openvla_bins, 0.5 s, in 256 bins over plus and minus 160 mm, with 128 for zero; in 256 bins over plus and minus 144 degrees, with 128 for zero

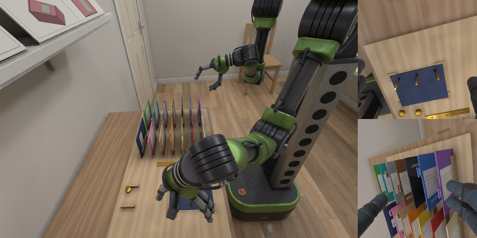R 130 -186 906, -55 58 61, 82 51 26, 75, tips 0 -47 146, 12 45 146, -12 45 146. L 13 235 492, 7 77 63, -94 -16 31, 126, tips 0 75 145, 12 -74 147, -12 -74 147. Base. Camera 1452, -7 -78 -62

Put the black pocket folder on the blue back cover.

106 148 136 124 135 117 67 128 143 128 128 113 128 128 113 128 128 128 128 128 128 128 255 128 128 128 128 128 128 128 128 128 128 128 128
